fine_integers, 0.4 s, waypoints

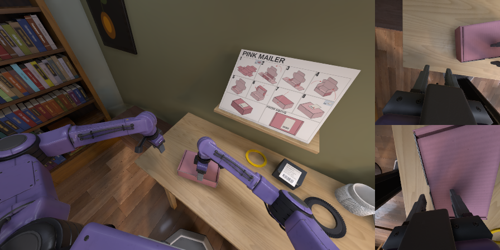R 443 12 90, -13 1 -99, 99 -9 -13, 61. L 474 249 205, 13 -6 -99, -42 -91 0, 41. Base. Camera 129 18 768, 68 16 -71, 22 -98 0
44314,1165,9041,-22486,-20518,1362,6052,47417,24948,20515,30340,-6595,2172,4051,0,0,0

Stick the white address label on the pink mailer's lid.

44395,-2211,13432,-23693,-20724,274,5814,47457,24964,20522,30338,-6593,2168,4051,-7,-2,2
